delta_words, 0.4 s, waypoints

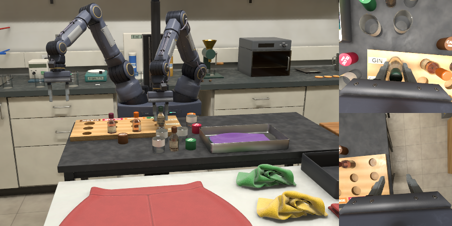R -492 380 1546, 4 97 -24, -99 0 -13, 59. L -42 471 1546, 3 99 -17, -99 0 -13, 38. Base. Camera 550, 0 28 96, 100 1 0

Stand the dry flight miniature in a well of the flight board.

R right 0 L left 2 down 4 tipaway 0 close 4 B500500500
